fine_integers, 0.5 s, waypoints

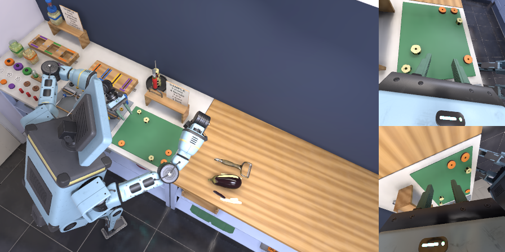R 611 -204 180, -26 26 -93, -94 -30 18, 44. L 448 142 112, 11 -76 -64, -99 -14 1, 51. Base. Camera 100 -737 1612, 35 34 -87, 77 -64 5
61081,-20364,18002,-24201,18279,5720,4408,44787,14236,11225,18391,-15885,8529,5051,0,0,0

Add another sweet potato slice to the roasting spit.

61072,-20387,18041,-24199,18277,5716,4408,33714,6334,5527,13872,-19037,6356,5051,-4,-1,0
